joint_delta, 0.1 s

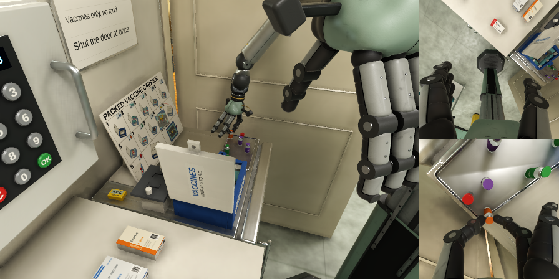R joints 74 103 -131 89 -26 9 55, 197 -657 55, 14 5 -99, 91 38 15, 13, tips 0 -15 145, 23 95 135, 0 15 147, -23 98 134. L joints 133 23 -96 114 -84 40 -89, 406 61 526, 0 0 -100, 0 -100 0, 126, tips 0 76 145, 23 -74 147, 0 -74 147, -23 -74 147. Torso joints 935. Base. Camera 595 230 665, -26 -78 -57, -95 31 1

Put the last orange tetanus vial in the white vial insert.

R497517526513476495491487t500501499i500504496m500497499r500502498 L500501500501500500501500 B500500500
